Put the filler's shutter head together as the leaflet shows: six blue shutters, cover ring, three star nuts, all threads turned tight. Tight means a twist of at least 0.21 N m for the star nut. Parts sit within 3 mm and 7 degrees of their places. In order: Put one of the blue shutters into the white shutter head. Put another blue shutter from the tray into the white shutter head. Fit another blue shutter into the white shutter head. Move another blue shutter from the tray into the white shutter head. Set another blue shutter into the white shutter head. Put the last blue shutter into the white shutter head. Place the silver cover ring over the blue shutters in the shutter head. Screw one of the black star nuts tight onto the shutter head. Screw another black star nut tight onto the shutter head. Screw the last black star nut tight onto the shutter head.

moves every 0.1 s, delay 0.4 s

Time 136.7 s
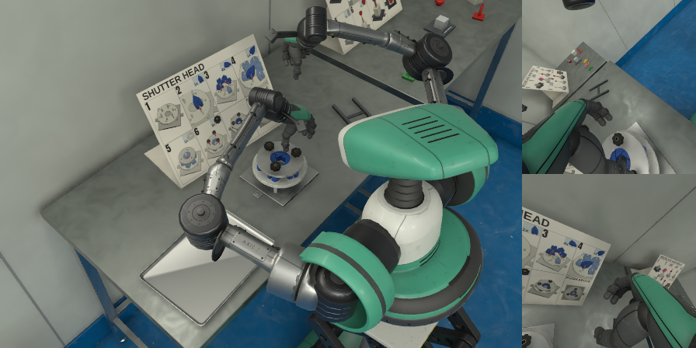C549 R525716529500600500476500597046t515517624i524577625m506577625r490540566l479539560e610700518 L528742486500600501425500434069t516495624i524410626m506411625r490460564l479461558e472715399

hold
hold
hold
hold
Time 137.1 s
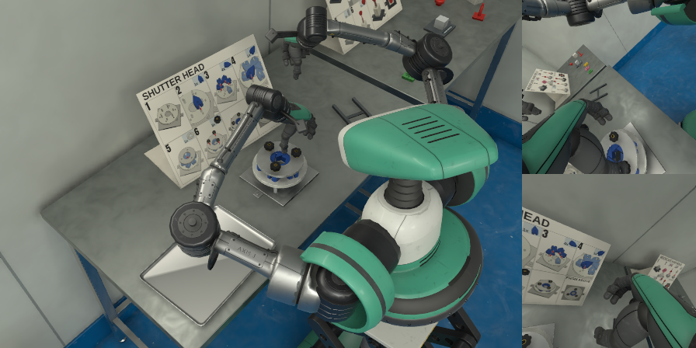C549 R525716529500600500476500597046t515517624i524577625m506577625r490540566l479539560e610700518 L527736478500600500425500434070t515496624i523411626m506411625r490460566l478461559e470713394

hold
L500500500
hold
hold
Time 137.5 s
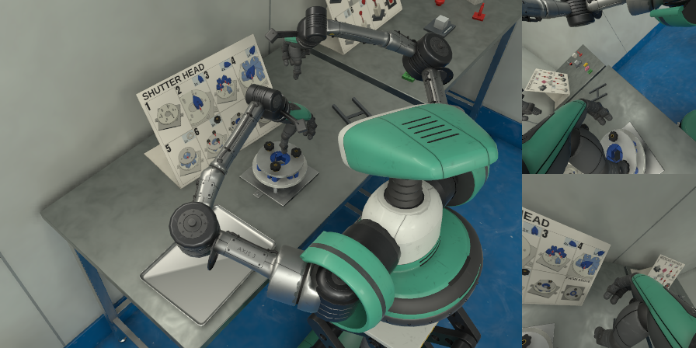C549 R525716529500600500476500597046t515517624i524577625m506577625r490540566l479539560e610700518 L527736478500600500425500434070t515496624i523411626m506411625r490460566l478461559e470713394

hold
hold
hold
hold
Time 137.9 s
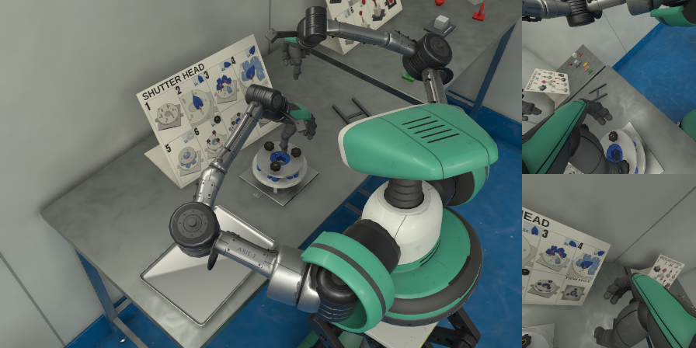C549 R525716529500600500476500597046t515517624i524577625m506577625r490540566l479539560e610700518 L527736478500600500425500434070t515496624i523411626m506411625r490460566l478461559e470713394

done
